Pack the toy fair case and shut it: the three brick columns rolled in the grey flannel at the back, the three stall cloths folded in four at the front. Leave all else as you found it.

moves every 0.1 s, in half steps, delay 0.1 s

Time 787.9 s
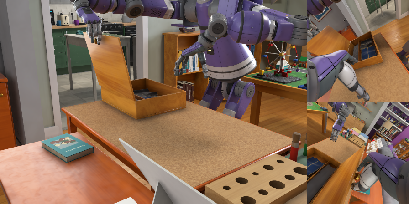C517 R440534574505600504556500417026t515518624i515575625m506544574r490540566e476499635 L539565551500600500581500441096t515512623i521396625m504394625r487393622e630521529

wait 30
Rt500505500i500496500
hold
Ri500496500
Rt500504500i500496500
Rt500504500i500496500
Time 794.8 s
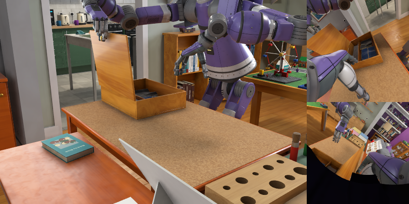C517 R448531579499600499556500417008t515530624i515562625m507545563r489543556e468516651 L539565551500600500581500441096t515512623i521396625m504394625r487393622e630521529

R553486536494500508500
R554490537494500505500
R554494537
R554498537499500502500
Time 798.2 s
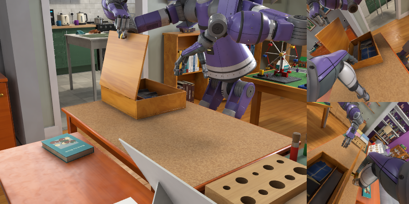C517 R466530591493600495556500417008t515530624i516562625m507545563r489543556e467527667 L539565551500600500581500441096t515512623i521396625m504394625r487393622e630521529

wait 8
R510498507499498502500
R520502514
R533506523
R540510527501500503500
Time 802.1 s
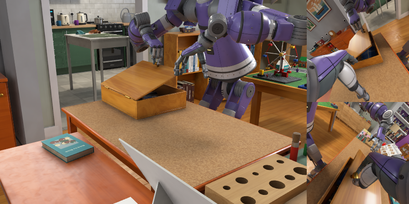C517 R505567617499600499556500417008t515530624i516562625m507545563r489543556e483551702 L539565551500600500581500441096t515512623i521396625m504394625r487393622e630521529

R518544510
R516542509
R513540509
R510534507
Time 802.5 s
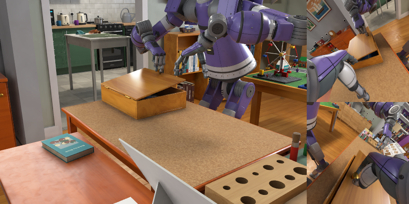C517 R507576619500600500556500417008t515530624i516562625m507545563r489543556e487553706 L539565551500600500581500441096t515512623i521396625m504394625r487393622e630521529

R508532506
R507526505
R507520505
R505512503
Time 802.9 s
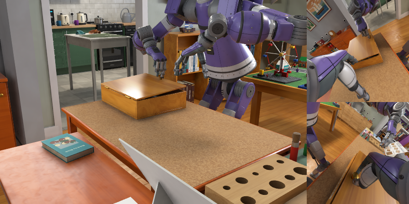C517 R508582620500600500556500417008t515531624i516562625m507545563r489543556e489555709 L539565551500600500581500441096t515512623i521396625m504394625r487393622e630521529

hold
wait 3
R504502501
R504506501
R505508503
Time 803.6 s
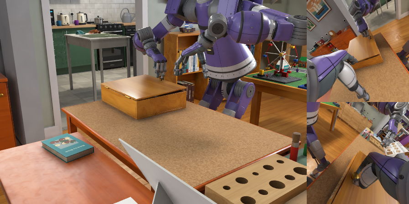C517 R509583620500600500556500417008t515530624i516561625m507545563r489543556e490555709 L539565551500600500581500441096t515512623i521396625m504394625r487393622e630521529

R505508503t504522492i503480492
R506508502
R506508502
R505508503
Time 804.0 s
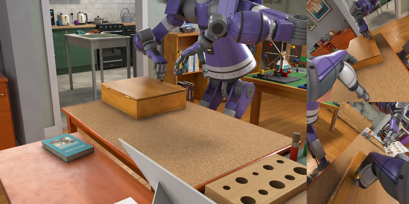C517 R509585620500600500556500417008t515531624i515562625m507545563r489543556e491555710 L539565551500600500581500441096t515512623i521396625m504394625r487393622e630521529

R503506502500502500500
R502498501501500498500
hold
hold
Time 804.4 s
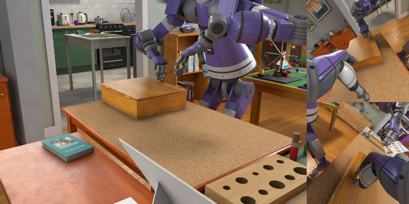C517 R509585620500600500556500417008t515531624i515562625m507545563r489543556e491555710 L539565551500600500581500441096t515512623i521396625m504394625r487393622e630521529

hold
hold
hold
hold
hold
hold
hold
hold
hold
hold
hold
hold
hold
hold
Rt506521493
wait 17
R503500499502500501500
hold
hold
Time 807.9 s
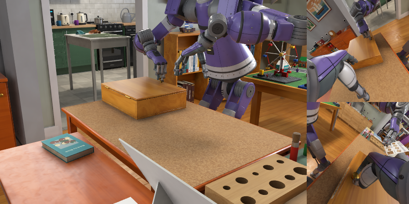C517 R509585620500600500556500417008t515531624i515562625m507545563r489543556e491556709 L539565551500600500581500441096t515512623i521396625m504394625r487393622e630521529

R502502501
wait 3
R500498500
hold
hold
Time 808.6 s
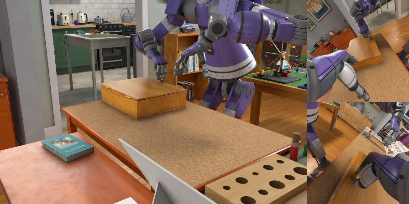C517 R509585620500600500556500417008t515531624i515562625m507545563r489543556e491555709 L539565551500600500581500441096t515512623i521396625m504394625r487393622e630521529

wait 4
Rt504522492
R500500500500500500500t503517495i503485495
Rt501506499i501495499
Rt500499500i500501500
Rt500499500
Rt500498500i499502500
R500500500t501498500i500502500
Rt501495500i500506500m500499502r500499501
Rt500490500i500511500m500501504r500499505
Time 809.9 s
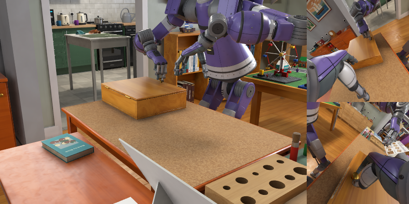C517 R509585620500600500556500417014t516527624i515566625m507545563r489542556e491555709 L539565551500600500581500441096t515512623i521396625m504394625r487393622e630521529

Rt500489500i500512500m500500505r501498506
Rt499492500m500500506r501498506
Rm500499505r500499505
Rm500499505r500500504
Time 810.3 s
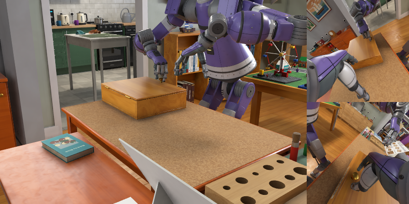C517 R509585620500600500556500417030t515516624i515577626m507545570r490540563e491556709 L539565551500600500581500441096t515512623i521396625m504394625r487393622e630521529

Rm500499504
hold
hold
hold
R502492501t500499500i500501500
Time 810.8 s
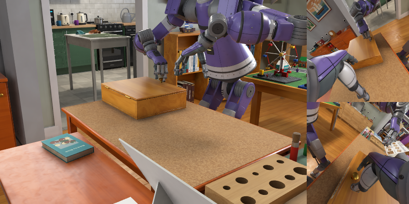C517 R509585620500600500556500417030t515516624i515578626m507544574r490540566e491556709 L539565551500600500581500441096t515512623i521396625m504394625r487393622e630521529

R502482501t500494500i500507500
R500466500499502502500t500488500i500512500
R499456502t500484500i500516500
R495452507498502499500t500482500i500516500
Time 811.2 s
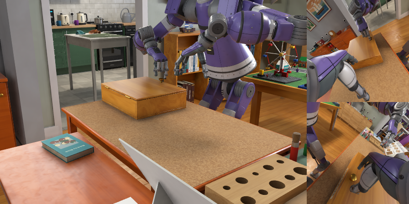C517 R509579620499600500556500417046t515505625i515589626m507544574r490540566e488554708 L539565551500600500581500441096t515512623i521396625m504394625r487393622e630521529

R493456514t500483498i500516498
R484460528500506500500
R476466542500510500500
R470472557500512500500i500503499
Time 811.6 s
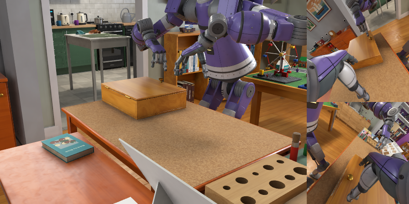C517 R506570626500600499552500415069t515489623i515603625m507544574r490540566e487547714 L539565551500600500581500441096t515512623i521396625m504394625r487393622e630521529

R468478565501512498500
R464478570501512498500
R464478567500512500500
R470482555500510500500e523374569
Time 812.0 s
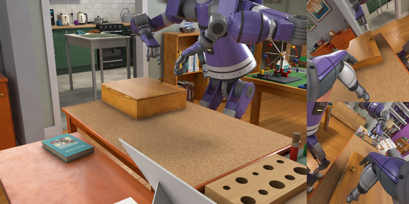C517 R499565639500600499544499410071t515488623i515605624m507544574r490540566e491528733 L539565551500600500581500441096t515512623i521396625m504394625r487393622e630521529

R480486537500506500500e522426542
R482490529500506500500e532506524
R483490532500508500500e544552518
R476486546502510501500
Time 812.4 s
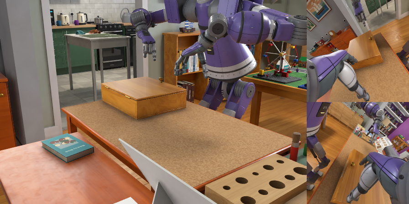C517 R495563647500600499540499408071t515488623i515605624m507544574r490540566e497523740 L539565551500600500581500441096t515512623i521396625m504394625r487393622e630522529

R468480558502510501500
R469484559503512499500
R474486548501510498500
R485492529
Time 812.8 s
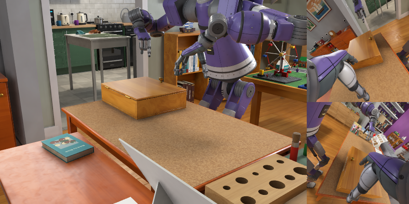C517 R489559658500600499533499405071t515488623i515605624m507544574r490540566e509535742 L539565551500600500581500441096t515512623i521396625m504394625r487393622e630521529

R493496510502502501500
R499500502
hold
hold
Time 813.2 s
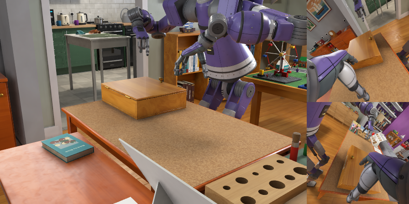C517 R488559659500600499532500405071t515488623i515605624m507544574r490540566e510536742 L539565551500600500581500441096t515512623i521396625m504394625r487393622e630521529

hold
hold
hold
hold
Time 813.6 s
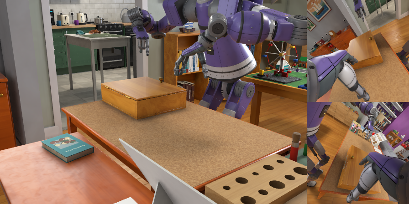C517 R488559659500600500532500405071t515488623i515605624m507544574r490540566e509536742 L539565551500600500581500441096t515512623i521396625m504394625r487393622e630521529

hold
hold
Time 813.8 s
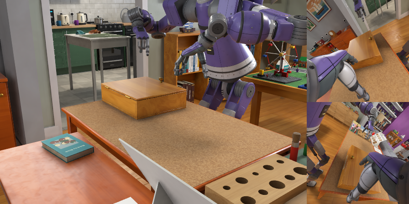C517 R488559659500600500532500405071t515488623i515605624m507544574r490540566e509536742 L539565551500600500581500441096t515512623i521396625m504394625r487393622e630521529

hold
hold
hold
hold
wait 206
done
